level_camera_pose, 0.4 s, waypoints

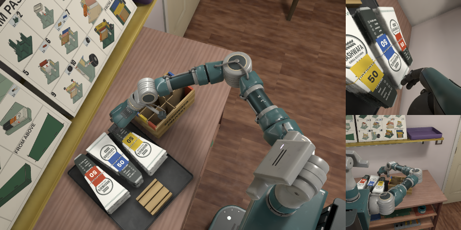R -252 1189 576, -35 89 29, -63 0 -78, 74, tips 15 2 124, 24 91 125, 6 91 125, -10 41 66, -21 39 60. Base. Camera 1317, -3 89 45, 100 4 0
R437797394465589529437500422074t500500500i500500500m500500500r500500500l500500500 B500500500

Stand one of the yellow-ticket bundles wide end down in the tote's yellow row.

R432803391462587531437500422073
